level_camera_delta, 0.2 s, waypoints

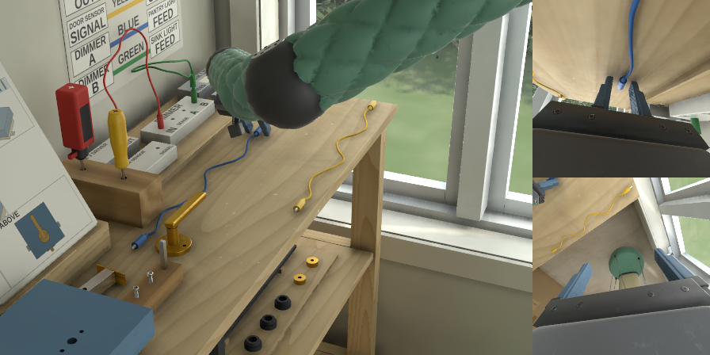R 279 454 1655, 0 100 0, 66 0 75, 110. L -32 778 1651, 23 82 53, -92 0 39, 30. Camera 795, -1 48 88, 100 2 0

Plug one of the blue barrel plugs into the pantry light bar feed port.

R500500500 L500500500500500500470
